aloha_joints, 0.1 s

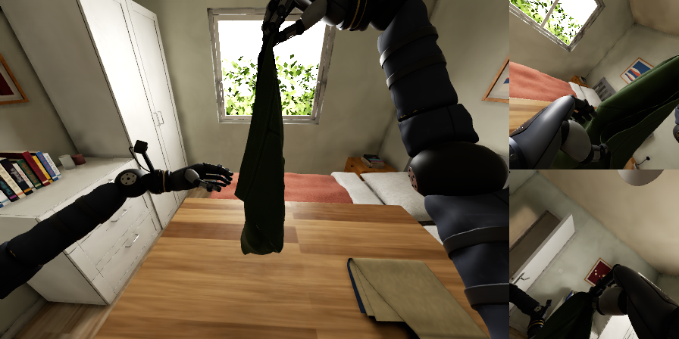R joints 107 11 -31 45 119 -82 -34, 540 -5 732, -3 75 -66, -2 66 75, 0, tips 16 40 126, 21 52 126, 8 52 126, -12 47 121, -28 49 109. L joints 59 58 -48 104 128 -39 36, 533 114 413, -26 -95 -17, -97 26 0, 54, tips 15 -13 124, 21 -81 126, 4 -82 125, -13 -82 121, -28 -84 109. Torso joints 728. Base. Head 3 29. Camera 141 5 667, 88 4 -48, 5 -100 0
[1.027, 1.010, -0.839, 1.816, 2.239, -0.679, 0.625, 0.56, 0.015, -0.013, 0.124, 0.021, -0.081, 0.126, 0.004, -0.082, 0.125, -0.013, -0.082, 0.121, -0.028, -0.084, 0.109, 1.867, 0.193, -0.533, 0.786, 2.085, -1.432, -0.596, 0.00, 0.016, 0.040, 0.126, 0.021, 0.052, 0.126, 0.008, 0.052, 0.126, -0.012, 0.047, 0.121, -0.028, 0.049, 0.109, 0.728, 0.000, 0.000, 0.000, 0.051, 0.500]

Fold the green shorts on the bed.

[1.036, 0.999, -0.873, 1.864, 2.185, -0.619, 0.682, 0.56, 0.015, -0.013, 0.124, 0.021, -0.082, 0.126, 0.004, -0.082, 0.125, -0.013, -0.082, 0.121, -0.028, -0.084, 0.109, 1.869, 0.192, -0.533, 0.783, 2.085, -1.433, -0.597, 0.00, 0.021, 0.084, 0.100, 0.019, 0.026, 0.113, 0.005, 0.038, 0.119, -0.012, 0.047, 0.122, -0.027, 0.049, 0.109, 0.728, 0.000, 0.000, 0.000, 0.051, 0.501]
